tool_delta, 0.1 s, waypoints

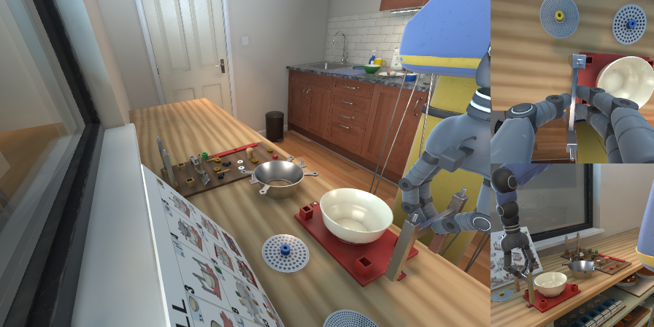R 293 287 289, -3 100 7, -43 -8 90, 2, tips 0 -11 176, 15 13 177, -15 13 178. Base. Camera 455, -3 49 87, 100 6 0

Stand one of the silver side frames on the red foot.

R499513500500500500498t500526486i500480491m500480491 B499500500
